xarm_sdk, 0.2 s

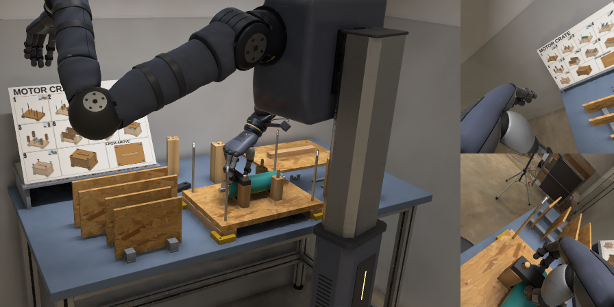R 303 -41 134, 0 5 -100, 4 100 5, 37, tips 15 21 124, 23 86 127, 5 61 125, -10 43 56, -22 42 51. L 427 446 495, 0 0 -100, -100 0 0, 96, tips 15 12 123, 21 -106 124, 4 -106 125, -13 -107 122, -28 -104 102. Base. Camera -689 988 737, 66 -66 -35, -69 -72 4
right.set_servo_cartesian([302.6, -40.6, 134.2, 177.1, -0.2, 177.5])
right.set_gripper_position(331)
right.move_thumb(14.5, 21.2, 124.2)
right.move_index(23.2, 86.5, 127.4)
right.move_middle(5.0, 60.6, 125.2)
right.move_ring(-10.2, 43.0, 55.9)
right.move_little(-21.9, 41.8, 50.8)
left.set_servo_cartesian([427.2, 445.7, 494.7, 180.0, 0.0, -90.0])
left.set_gripper_position(850)
left.move_thumb(15.0, 12.0, 123.1)
left.move_index(21.1, -105.6, 124.2)
left.move_middle(4.0, -106.2, 125.3)
left.move_ring(-12.6, -106.9, 121.5)
left.move_little(-28.2, -104.4, 102.2)
base.move(0.0, 0.0, 0.0)

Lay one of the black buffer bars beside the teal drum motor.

right.set_servo_cartesian([302.6, -40.6, 133.9, 177.1, -0.2, 177.5])
right.set_gripper_position(306)
right.move_index(23.2, 79.4, 126.5)
right.move_middle(5.0, 60.1, 125.3)
right.move_ring(-10.6, 42.5, 55.6)
right.move_little(-21.5, 41.8, 50.7)
left.set_servo_cartesian([427.3, 445.7, 494.6, 180.0, -0.1, -90.0])
base.move(0.1, 0.0, 0.0)
